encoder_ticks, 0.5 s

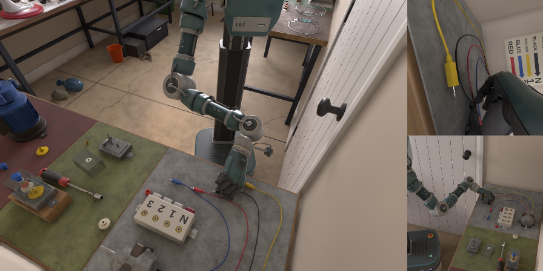R joints 35 16 -57 84 -23 -84 39, 616 -100 4, 21 -61 -77, 98 8 20, 6, tips 18 32 106, 18 62 106, 7 43 73, -10 40 65, -22 39 59. Torso joints 689. Base. Camera 970 -160 655, -67 1 -74, 0 100 2
2443,2225,1405,3007,1783,1097,2486,6,18,32,106,18,62,106,7,43,73,-10,40,65,-22,39,59,689,0,0,2048

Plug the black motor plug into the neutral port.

2440,2223,1403,2998,1776,1107,2496,8,18,31,107,18,61,108,7,43,74,-10,40,65,-21,39,59,688,0,0,2048
